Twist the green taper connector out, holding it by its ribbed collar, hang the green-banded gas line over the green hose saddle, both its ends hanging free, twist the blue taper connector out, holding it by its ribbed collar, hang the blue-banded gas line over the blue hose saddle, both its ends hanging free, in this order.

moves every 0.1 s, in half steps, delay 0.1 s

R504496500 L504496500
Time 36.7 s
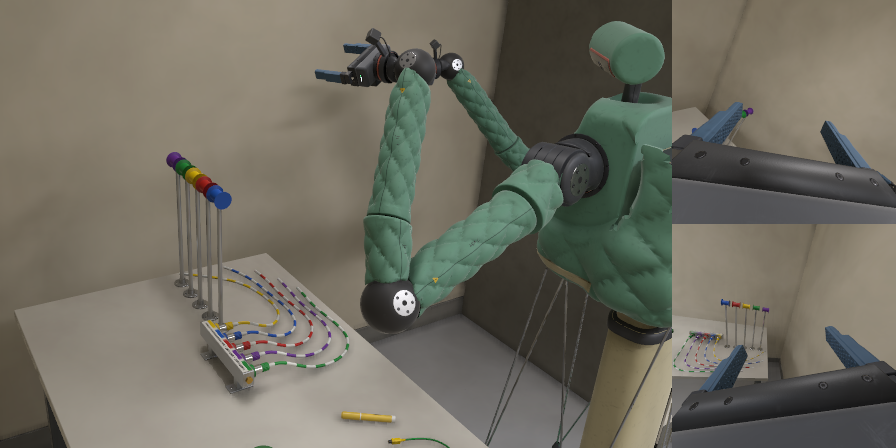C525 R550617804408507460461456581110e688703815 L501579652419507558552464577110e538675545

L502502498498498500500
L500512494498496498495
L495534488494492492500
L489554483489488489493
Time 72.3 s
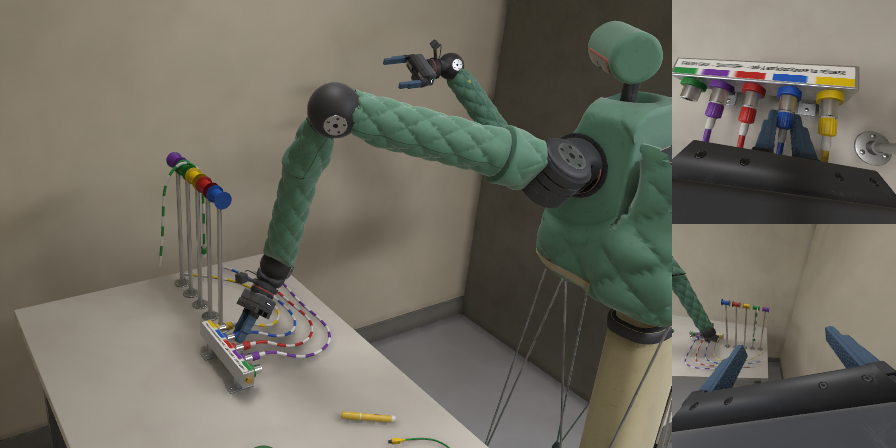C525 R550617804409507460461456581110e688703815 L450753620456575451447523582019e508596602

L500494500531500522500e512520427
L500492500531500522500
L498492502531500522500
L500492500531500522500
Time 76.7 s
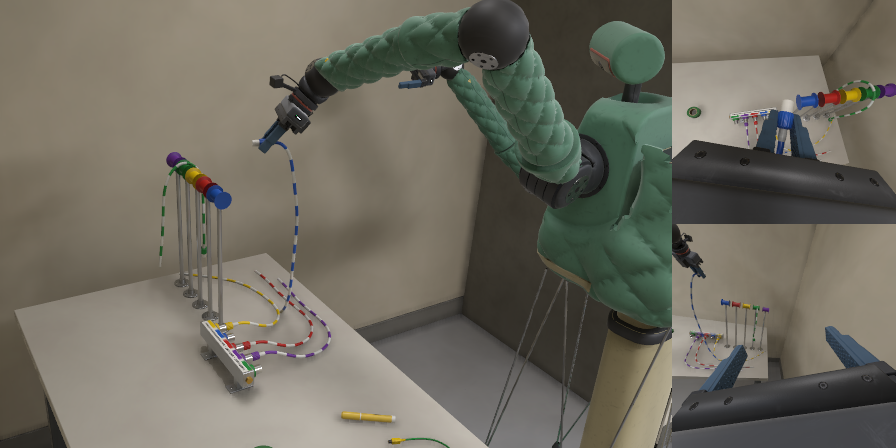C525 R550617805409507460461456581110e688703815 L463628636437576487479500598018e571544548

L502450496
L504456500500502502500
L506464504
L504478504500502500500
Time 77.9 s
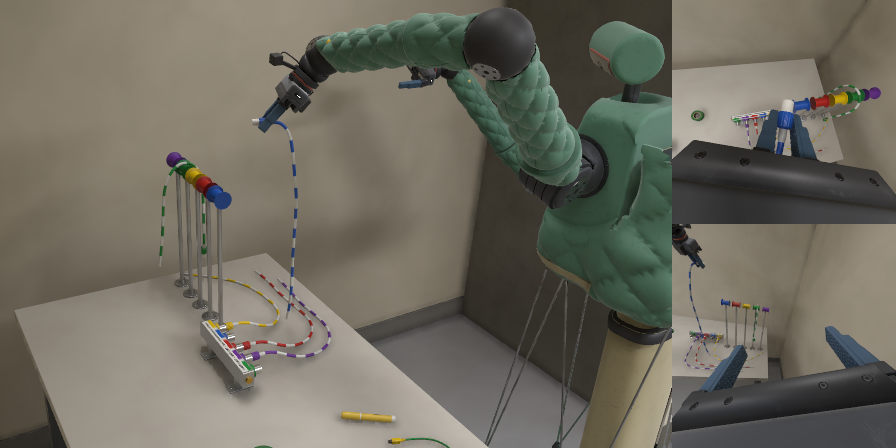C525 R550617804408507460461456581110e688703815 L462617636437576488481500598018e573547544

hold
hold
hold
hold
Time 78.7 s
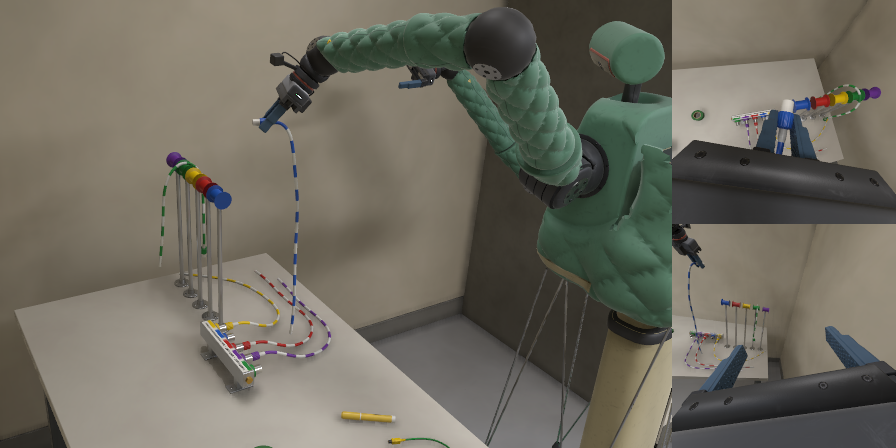C525 R550617804408507460461456581110e688703815 L463617636437576488481500598018e573547544

hold
hold
hold
hold
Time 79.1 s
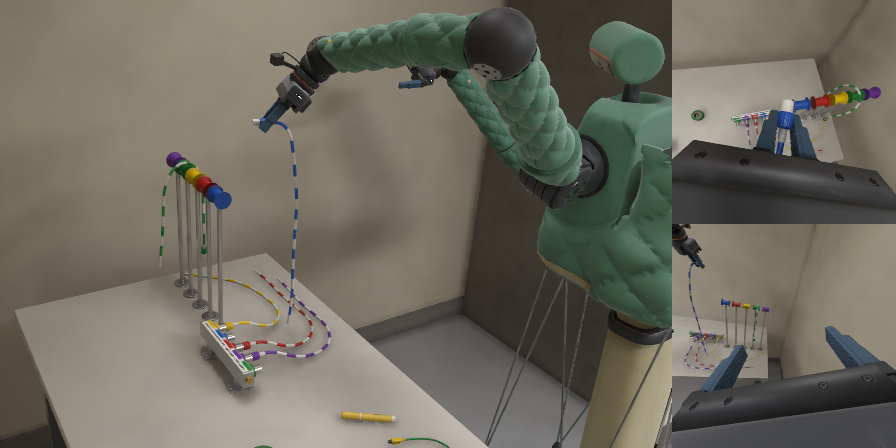C525 R550617804408507460461456581110e688703815 L463617636437576488481500598018e573547544

hold
hold
L504486500
L502476498
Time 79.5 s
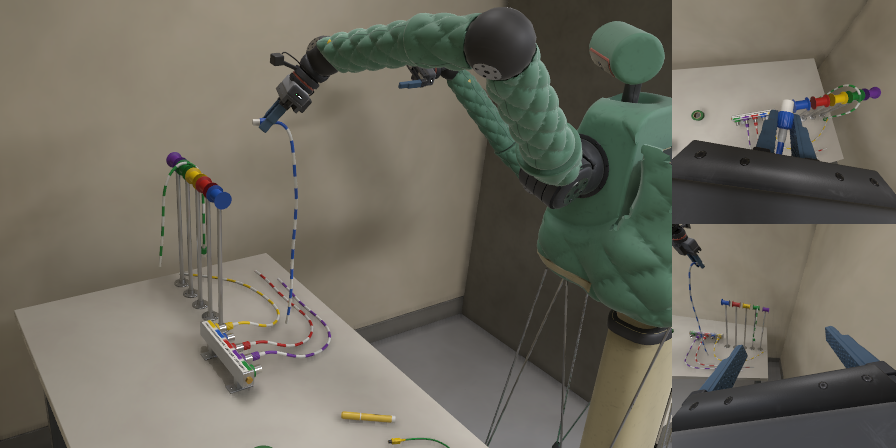C525 R550617804408507460461456581110e688703815 L463617636437576488481500598018e573547544

L498462494
L489452489
L475442481
L460438472
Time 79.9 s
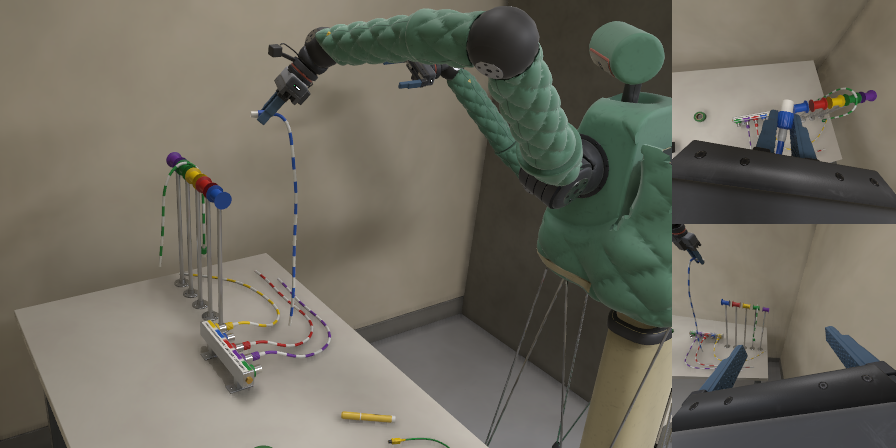C525 R550617804408507460461456581110e688703815 L461610635437577488481500598018e575546543

L444442463e477502515
L431446460
L424458465
L418470471
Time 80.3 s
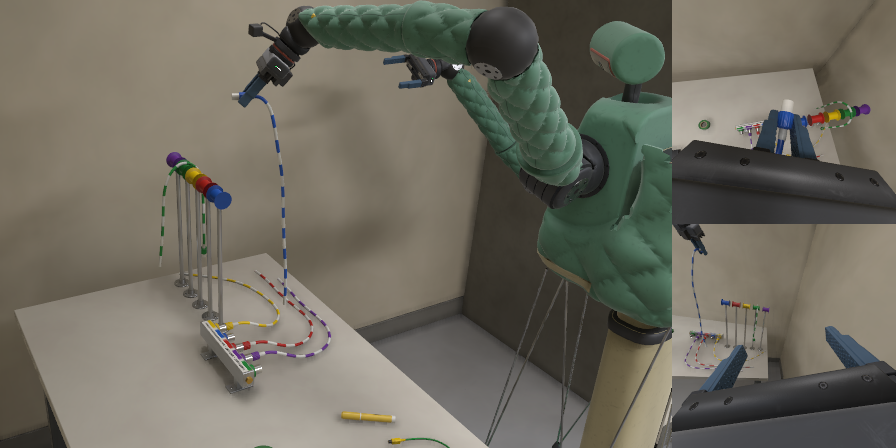C525 R550617804408507460461456581110e688703815 L450600629437577488482500598018e573547544

L411484479
L407490488498500502500e429516546
L404496496e425516557
L404494504e422518561
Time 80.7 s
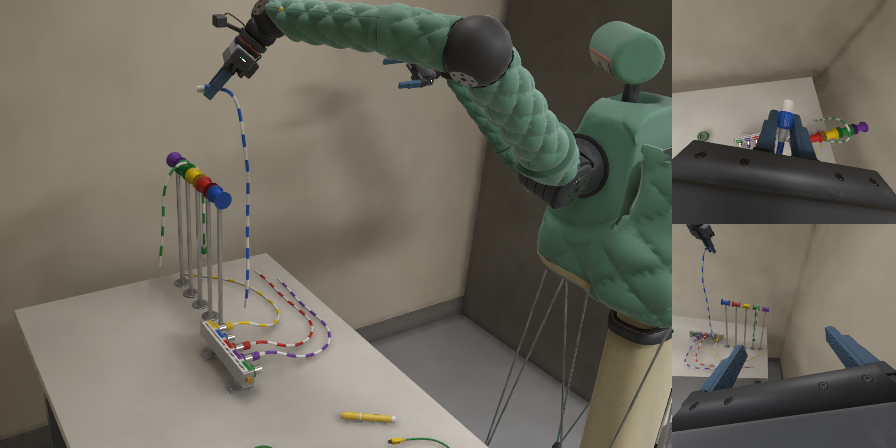C525 R550617804408507460461456581110e688703815 L431597624437577488481500598018e563551548

L413496511e422520563
L425496519e430514564
L444494529
L458496541
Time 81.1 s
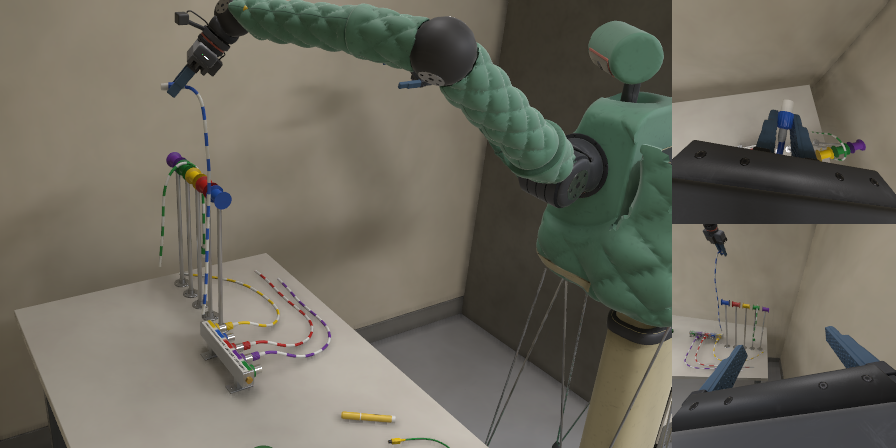C525 R549617804408507460461456581110e688703815 L410597626437577488481501598018e549554560

L477498547
L491502549
L507504546
R504496498 L523510545e483490543
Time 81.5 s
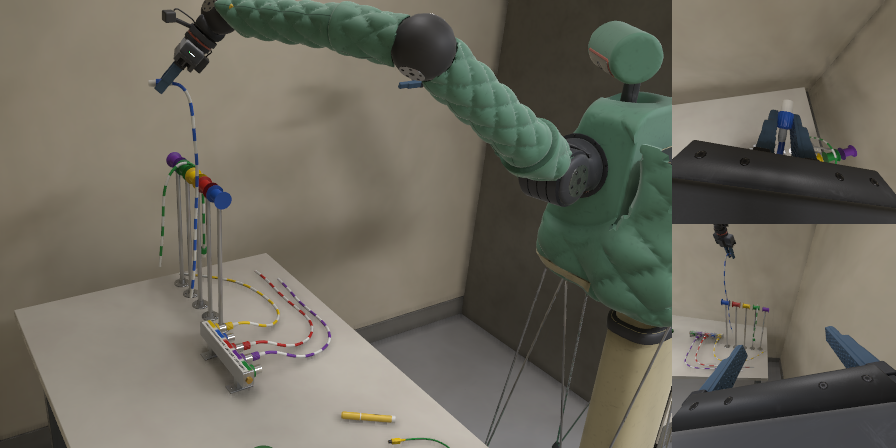C525 R550617804408507460461456581110e688703815 L405598636437576488481501598018e544553568

L536514540
L544514535
L548516533
L550518529
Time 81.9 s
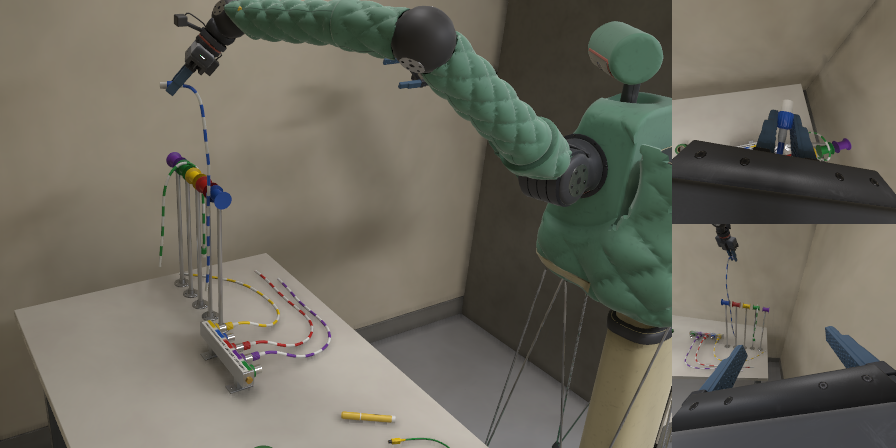C525 R550617804408507460461456581110e688703815 L412601644436576488482500598018e546550569

L550518529
L550518529e497488520
L548516529
L548514527
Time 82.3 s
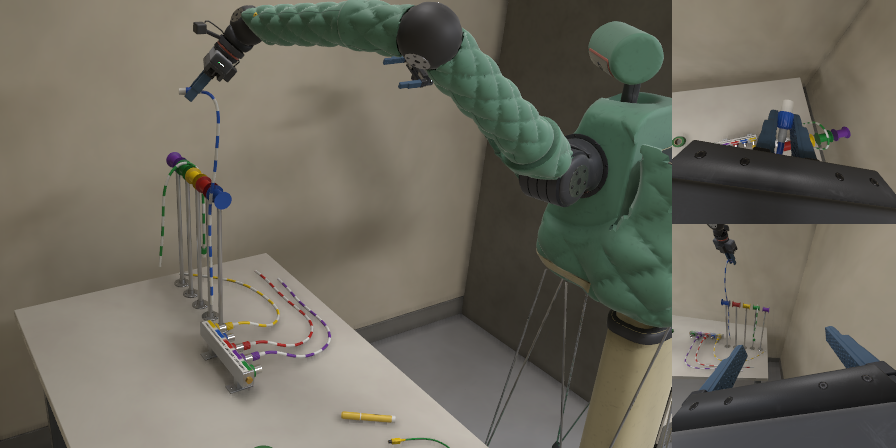C525 R550617804408507460461456581110e688703815 L420605650436576488482500598018e548548569

L539512522
L529508514
L518504507
hold
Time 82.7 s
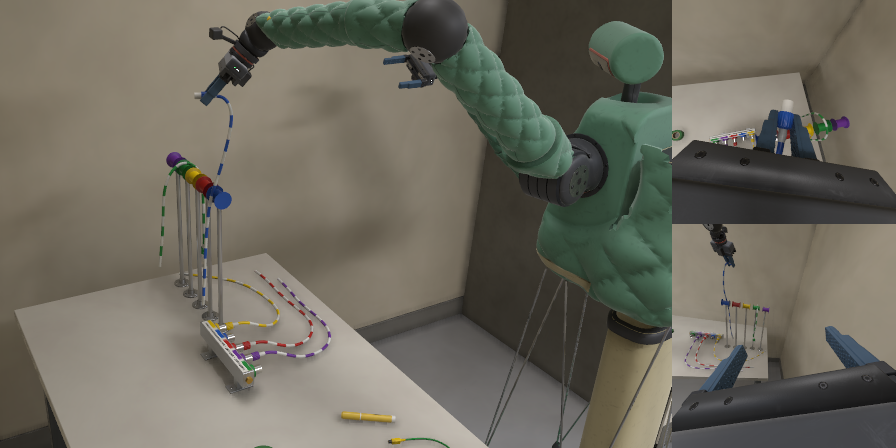C525 R550617804409507460461456581110e688703815 L427609655436576488482500598018e550546569

hold
hold
hold
hold
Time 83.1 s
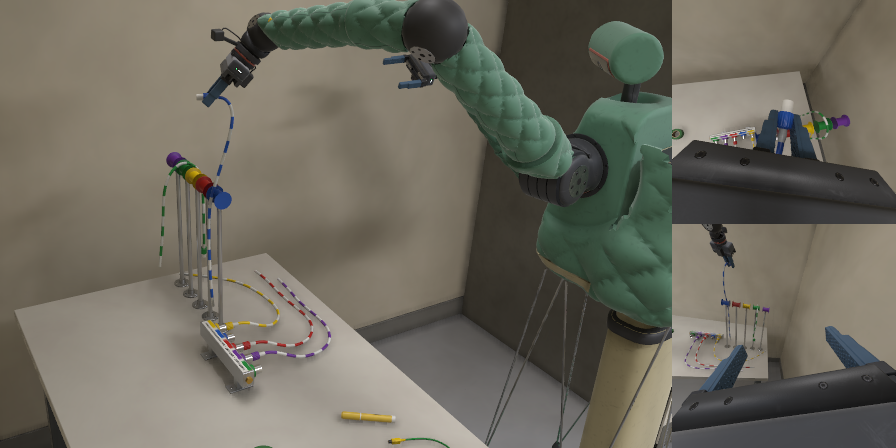C525 R549617804409507460461456581110e688703815 L428609655437576488482500598018e550546569

L504494500
hold
hold
L504496500
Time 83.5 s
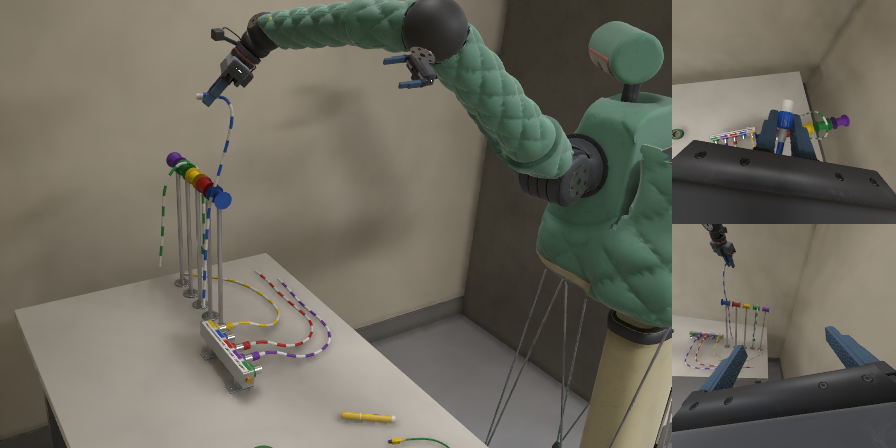C525 R550617804408507460461456581110e688703815 L428609655436576488482500598018e550546569

hold
hold
hold
hold
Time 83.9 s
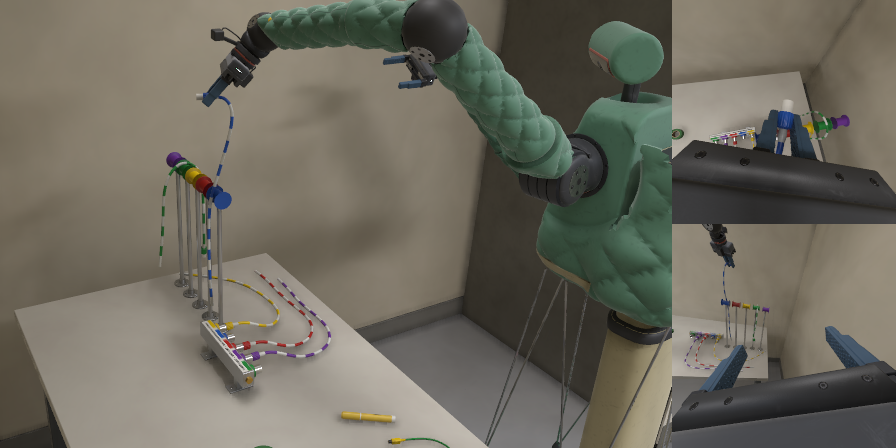C525 R550617804408507460461456581110e688703815 L427609655436576488482500598018e550546569

hold
hold
hold
hold
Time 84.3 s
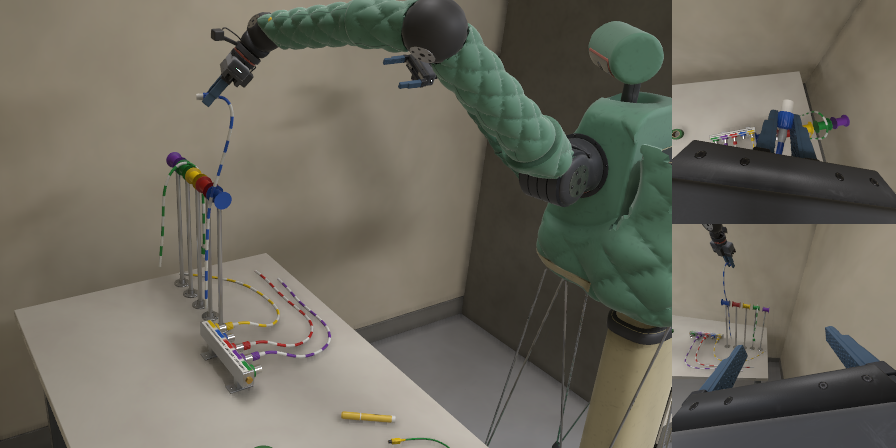C525 R550617804408507460461456581110e688703815 L427609655436576488482500598018e550546569

hold
hold
hold
hold
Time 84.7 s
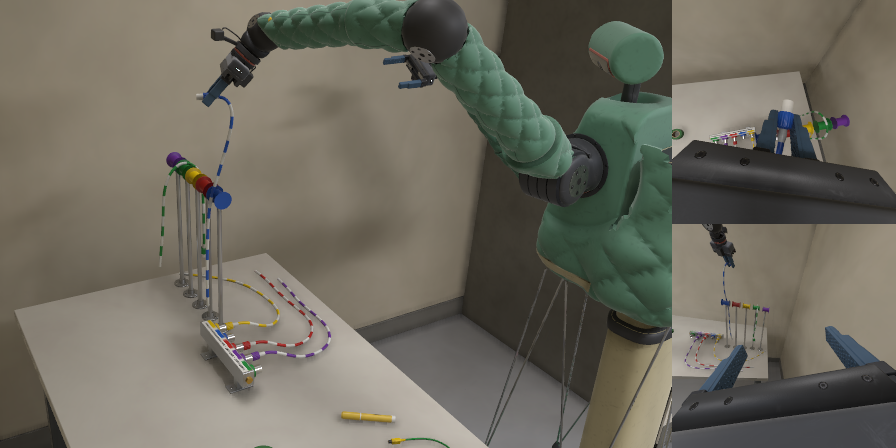C525 R550617804408507460461456581110e688703815 L427609655436576488482500598018e550546569

L510498505498502498500
L517504515496506498500
L530514528490512499500
L540522540486518497500e486488541
L553530553480522497500
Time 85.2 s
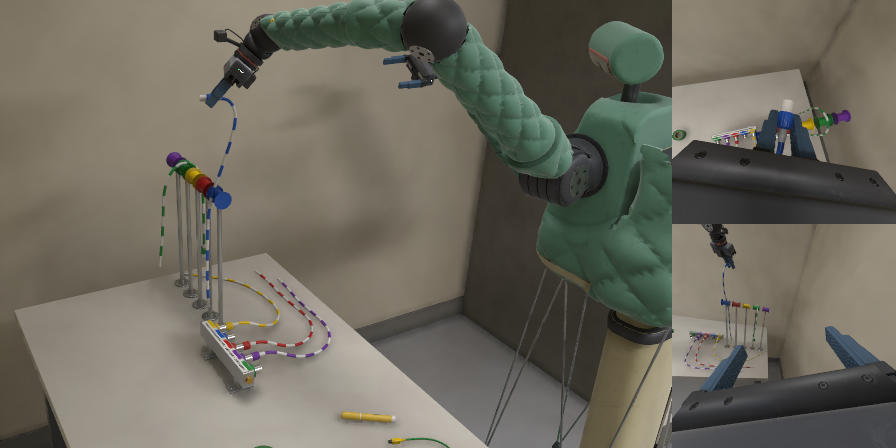C525 R550617804408507460461456581110e688703815 L431612659437577488487505599018e550544572

L562540562476526495500
L562552564474530496500e464510542
R504498500 L558556561476530493500e454530531
L551564555476530493500e454524541
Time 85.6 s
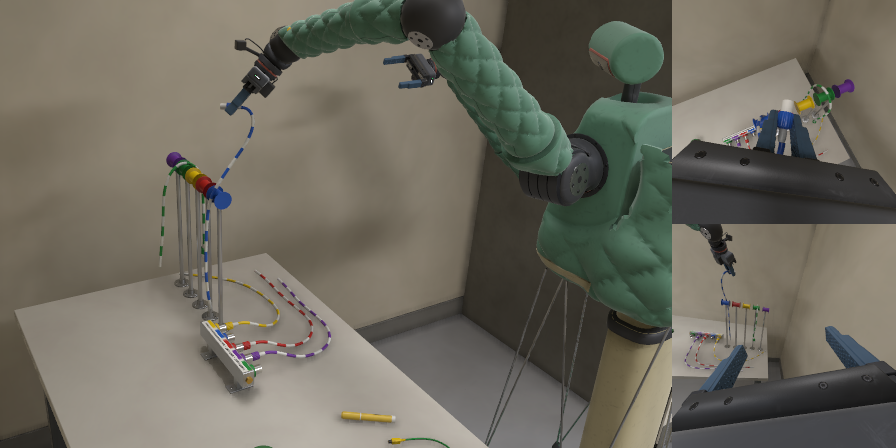C525 R550617805408507460461456581110e688703815 L442621672437576487507523597018e546544578

L549566551476530493500e463506558
L549570551476530493500e468500568
L547576549476532493500e455524557
L541580544474532496500e443544546
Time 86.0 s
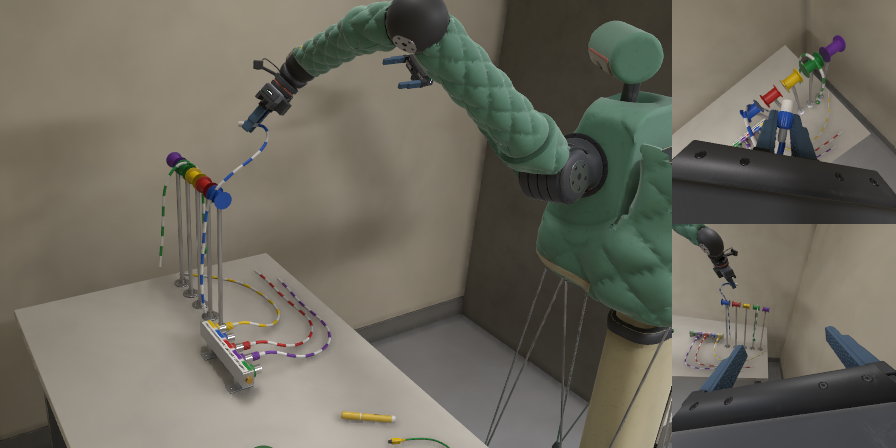C525 R549617804409507460461456581110e688703815 L450634681437577486525537590018e543544584

L534582534476530495500e447538549
L526584529476530495500e458522565
L524584525476530493500
L521586523476530493500
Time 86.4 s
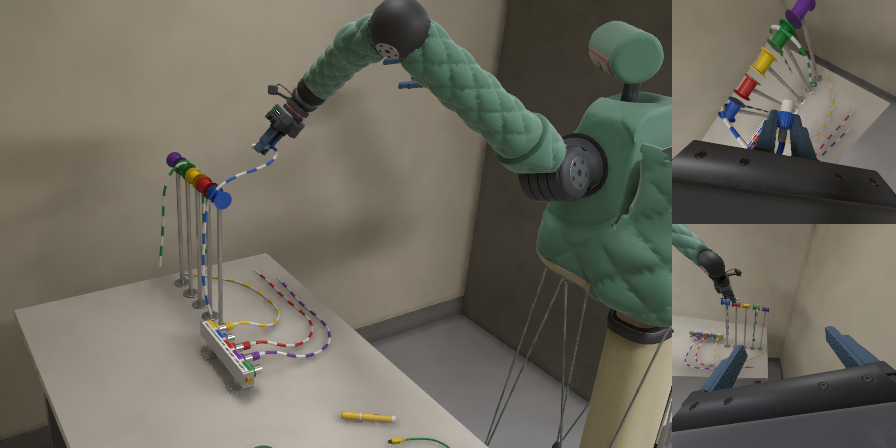C525 R549617804409507460461456581110e688703815 L457654690437576486547552571018e534550594

L519584519476530493500e453540559
L515586513474532494500e446560541
L510586503476530495500e452554541
L510588497476530495500e463538554
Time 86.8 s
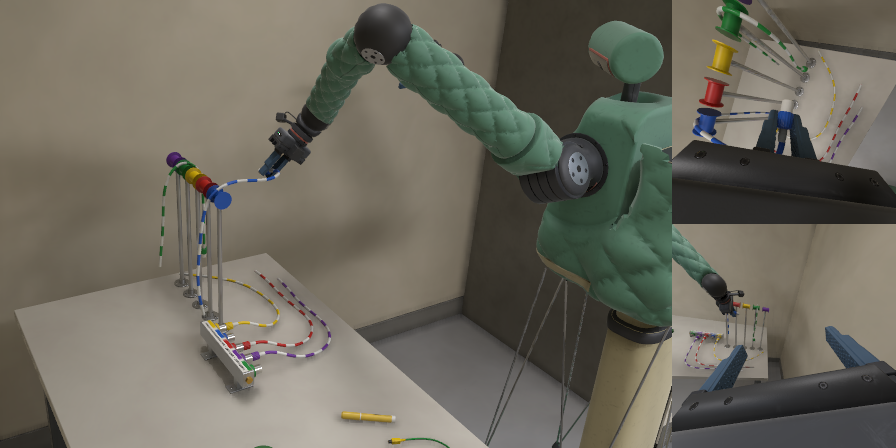C525 R550617805408507460461456581110e688703815 L460672693438577485563560549018e526558601

L510586495476530493500e470526564
L508580492474530494500e472530560
R506496502 L503578488474530496500
L499578480476530495500
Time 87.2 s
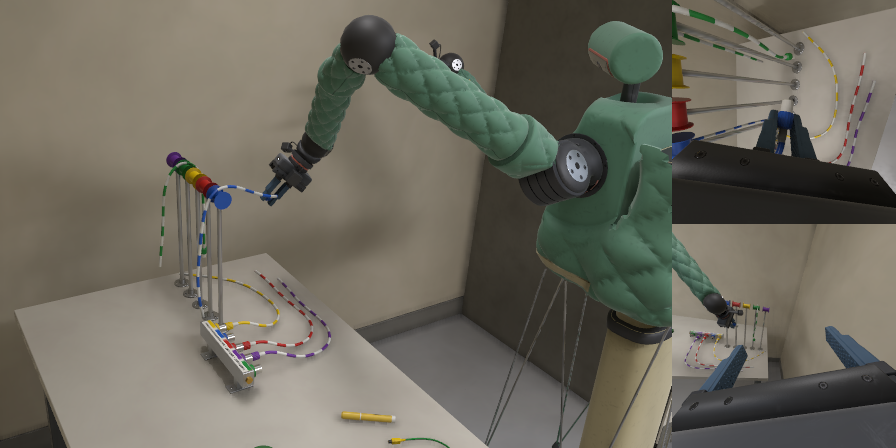C525 R550617804409507460461456581110e688703815 L461688692438577485572564526018e522561608

L493578476476530493500
L488574471476530493500
L486574465474530494500
L484568459476530493500
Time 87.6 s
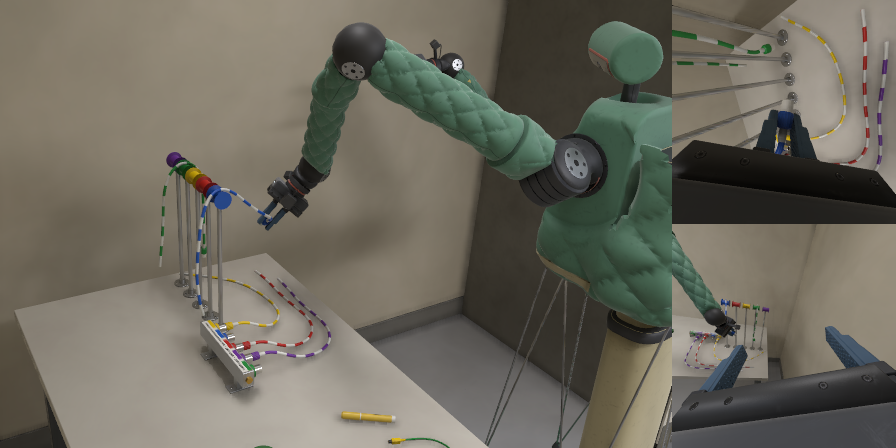C525 R550617804408507460461456581110e688703815 L458707687438576484578563495018e517568618

L481562455476530493500
L477556451476530495500e480534527
L475552445474530496500e482532527
L470548442476530493500
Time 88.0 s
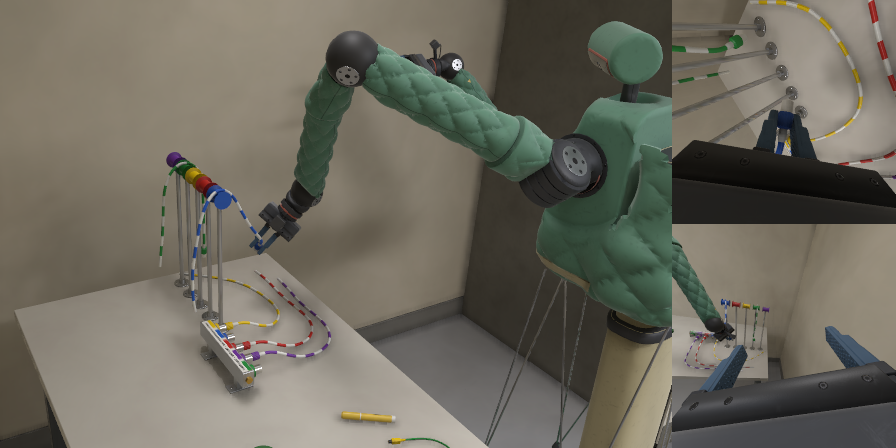C525 R550617804408507460461456581110e688703815 L453721678437576484576556467018e515573621

L469540444476530493500
L471534448478526495500e494510562
L475526457482522497500e497504584
L484514471488514497500e499504576
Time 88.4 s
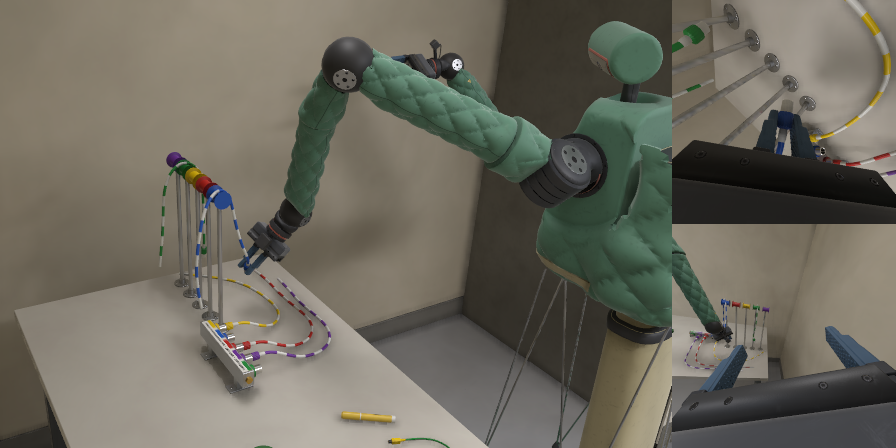C525 R550617804408507460461456581110e688703815 L448729668438576484571546446018e514574625

L493506480492508498500e497510552
hold
L502498494
hold
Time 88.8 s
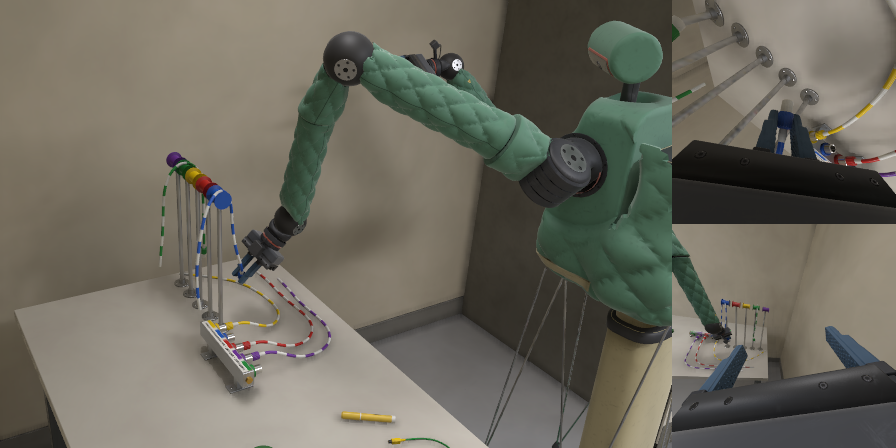C525 R550617804409507460461456581110e688703815 L445732663437576484567542438018e514573633

hold
hold
hold
hold
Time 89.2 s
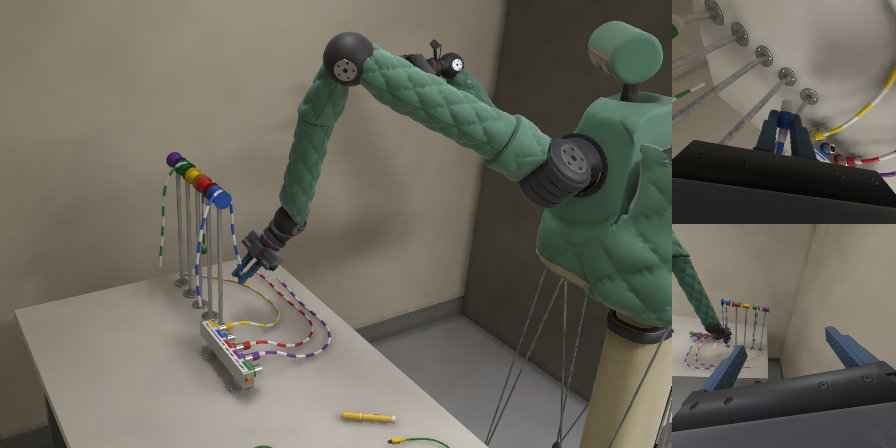C525 R550617804408507460461456581110e688703815 L445732663437576484567542438018e514573633

L502496498
hold
hold
hold
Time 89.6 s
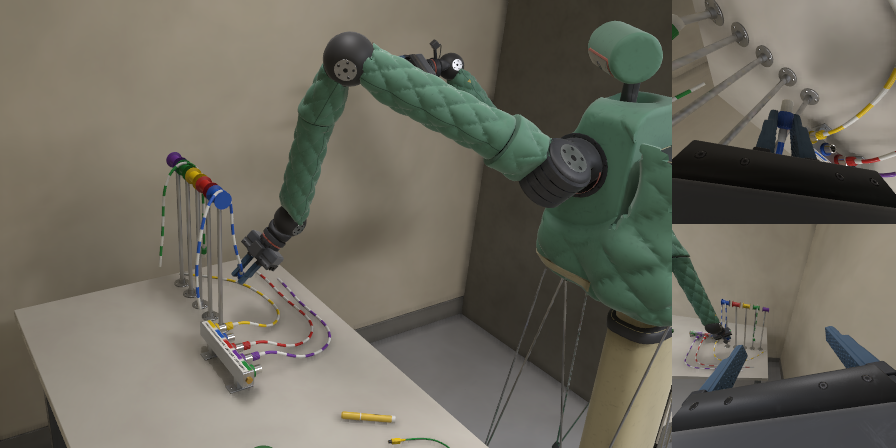C525 R550617804408507460461456581110e688703815 L445732663437576484567542438018e514573633

L502496500
hold
hold
hold
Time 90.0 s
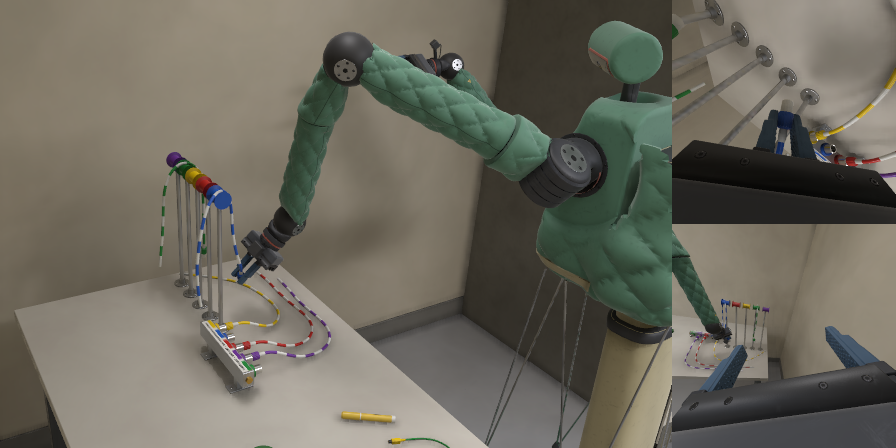C525 R550617804408507460461456581110e688703815 L444732663437576484567542439018e514573633

hold
hold
hold
L504496498500500500519
hold
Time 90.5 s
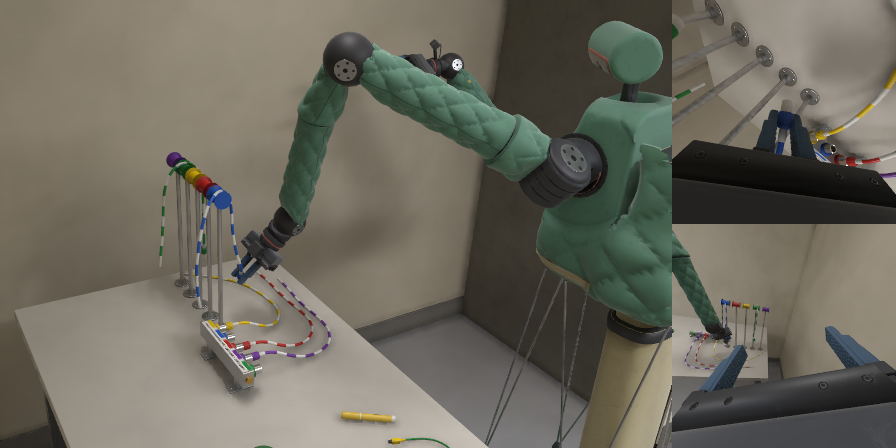C525 R550617804408507460461456581110e688703815 L445732663437576484567542438018e514573633

hold
L502494500
hold
hold
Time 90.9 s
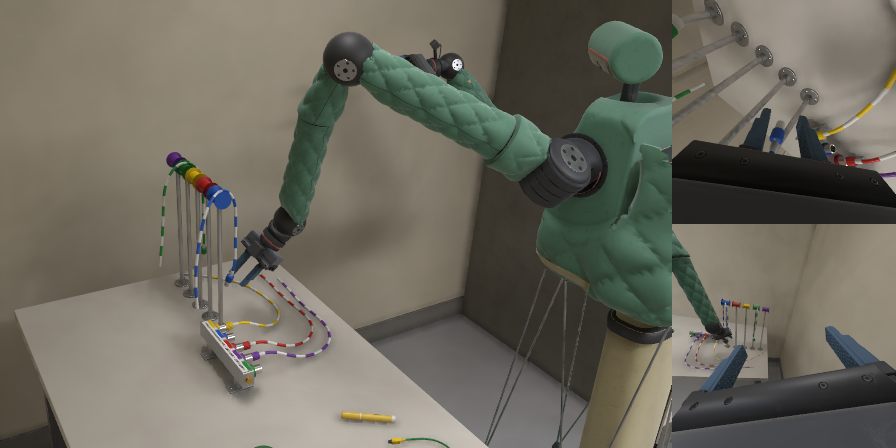C525 R550617804408507460461456581110e688703815 L444732663437576484567542439037e514573633

L506492500
L512486501
L524472505500500500507
L535454508
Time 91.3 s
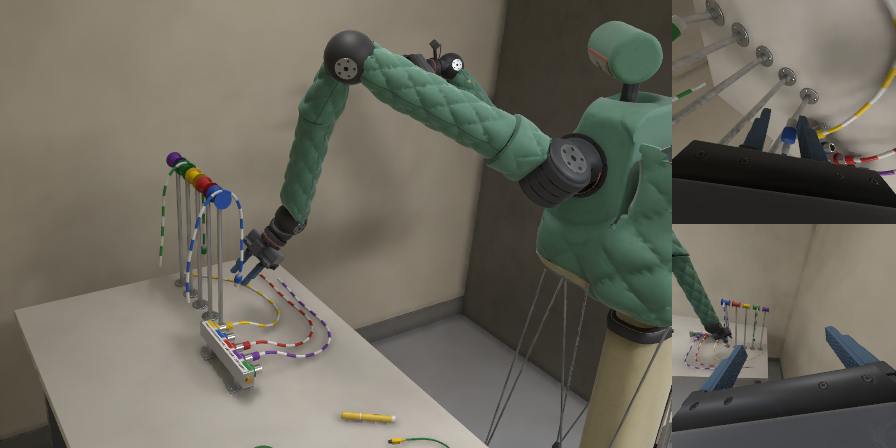C525 R550617804408507460461456581110e688703815 L446730664438576484567542439043e515571633

L551440515500500500516
L565432522e529450522
L580432533500500500527e532450524
L583440541e525462519
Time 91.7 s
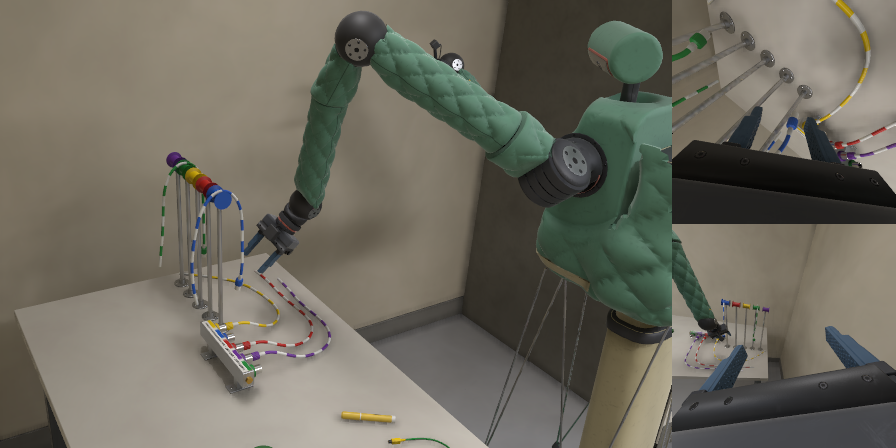C525 R550617804408507460461456581110e688703815 L457719668437576484567542438070e520562633

L577454543498500500524e519474521
L567462540e513482523
L552470531500498500506e509490519
L535478520e503496518
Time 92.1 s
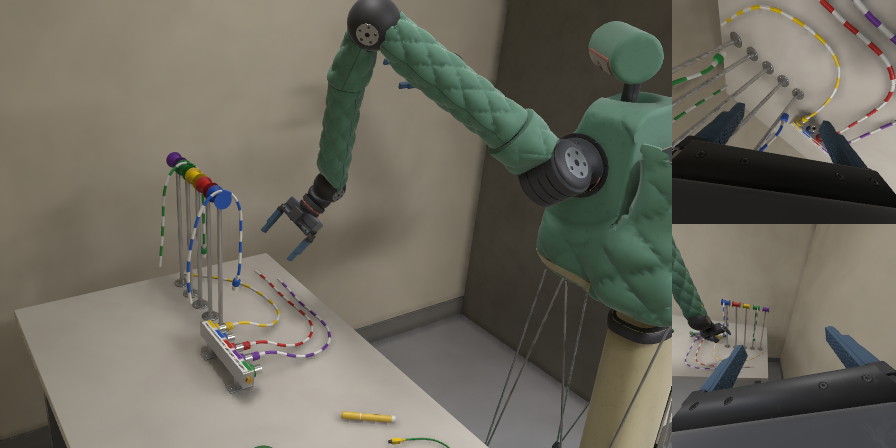C525 R550617804409507460461456581110e688703815 L472710677437576484567542438110e527553634

L523488509500500500500e499504520
L510492503
hold
hold
